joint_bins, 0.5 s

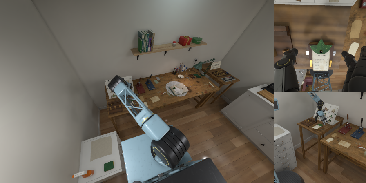R joints -22 84 -33 72 57 39 61, 830 40 941, 2 0 -100, -4 -100 0, 148, tips 0 -87 176, 30 125 157, 0 85 178, -30 119 162. Torso joints 895. Base. Camera 15 180 2043, 63 -20 -75, -30 -95 0

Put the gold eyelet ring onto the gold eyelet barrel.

127 127 144 119 104 124 47 191 128 138 128 128 128 128 128 114 128 128 128 128 128 128 128 128
